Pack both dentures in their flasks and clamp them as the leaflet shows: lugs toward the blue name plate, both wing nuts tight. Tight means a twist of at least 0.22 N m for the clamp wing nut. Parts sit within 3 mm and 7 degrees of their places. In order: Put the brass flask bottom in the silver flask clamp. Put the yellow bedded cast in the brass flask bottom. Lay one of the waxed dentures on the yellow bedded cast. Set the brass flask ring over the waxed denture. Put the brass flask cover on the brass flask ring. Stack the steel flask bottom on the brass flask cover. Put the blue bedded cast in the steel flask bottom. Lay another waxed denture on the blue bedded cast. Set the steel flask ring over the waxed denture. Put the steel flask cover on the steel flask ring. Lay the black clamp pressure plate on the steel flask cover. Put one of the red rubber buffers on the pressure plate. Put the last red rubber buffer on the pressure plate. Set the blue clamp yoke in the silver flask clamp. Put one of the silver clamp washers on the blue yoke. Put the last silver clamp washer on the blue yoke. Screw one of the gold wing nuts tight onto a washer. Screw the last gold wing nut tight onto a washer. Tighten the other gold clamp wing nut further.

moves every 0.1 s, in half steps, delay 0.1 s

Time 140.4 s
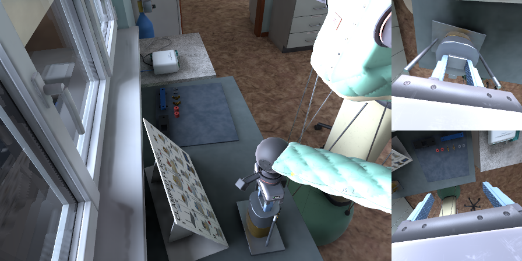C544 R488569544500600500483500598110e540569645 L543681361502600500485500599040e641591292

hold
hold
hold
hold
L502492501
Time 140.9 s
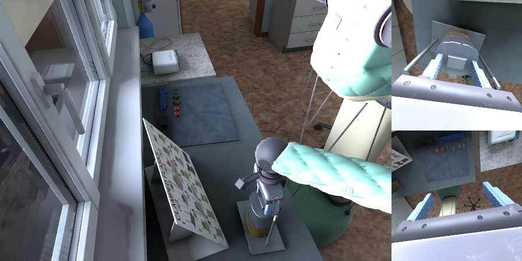C544 R488569544500600500483500598110e540569645 L542681361502600500485500599062e641591292

L502482501
L492476499
L473474497
L442480496
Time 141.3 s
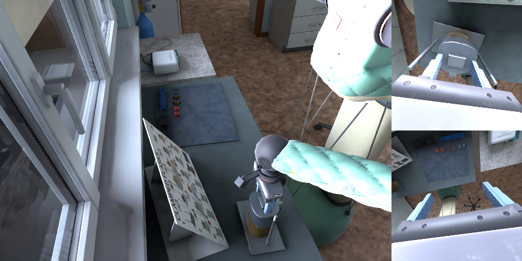C544 R488569544500600500483500598110e540569645 L540678361502600500485500599062e640590292

L411490496
L401496513e391500518
L406498542
L429494573500498500500
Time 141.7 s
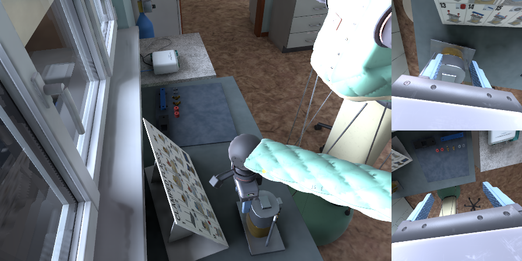C544 R488569544500600500483500598110e540569645 L523677362503600500485500599062e627590294

L455494597500492500500
L470496614499482502500
L476498616499472502500e396514541
L471500613499464502500e394514547
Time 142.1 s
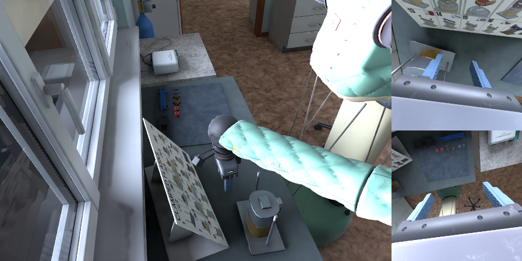C544 R488569544500600500483500598110e540569645 L512677385503600500473500596062e602592301

L463506610500460500500e389514554
L456514607500460500500e389522560
L448516605500460500500e392526565
L445518602499460502500e394528572
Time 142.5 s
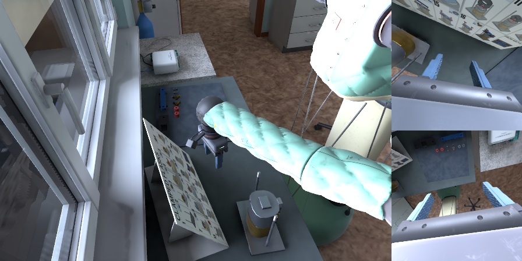C544 R488569544500600500483500598110e540569646 L503680407503600501447501585062e581596312

L442522597499460502500e399528576
L439522595499460502500e404528578
L438524591499460502500
L437524593499460502500
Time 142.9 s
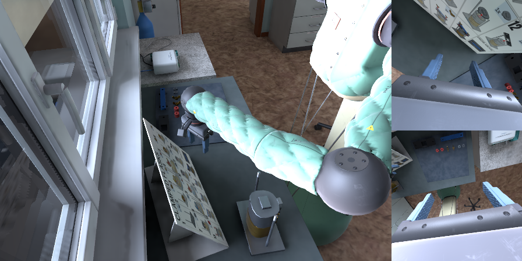C544 R488569545500600500483500598110e540569646 L490685427502600500425501566062e562601327

L435526592499460502500
L435526592499460502500e422532594
L435524592501460503500e425528599
L437522593501462503500
